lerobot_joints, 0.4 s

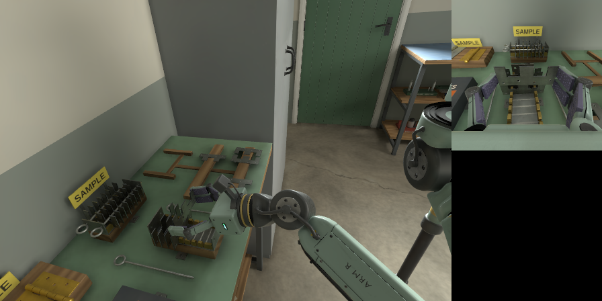R joints -98 72 85 136 143 46 -45, 747 153 950, 95 -7 -30, -8 -100 0, 99. Torso joints 618. Base. Camera 517 495 1356, 28 -80 -54, -96 -28 -9
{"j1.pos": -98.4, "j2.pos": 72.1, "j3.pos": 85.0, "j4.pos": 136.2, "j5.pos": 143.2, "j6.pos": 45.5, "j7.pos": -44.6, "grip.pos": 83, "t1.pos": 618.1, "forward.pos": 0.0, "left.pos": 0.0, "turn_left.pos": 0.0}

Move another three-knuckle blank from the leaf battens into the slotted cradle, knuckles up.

{"j1.pos": -100.5, "j2.pos": 67.7, "j3.pos": 89.5, "j4.pos": 136.1, "j5.pos": 150.2, "j6.pos": 44.0, "j7.pos": -44.7, "grip.pos": 73, "t1.pos": 617.5, "forward.pos": 0.1, "left.pos": 0.1, "turn_left.pos": 0.0}
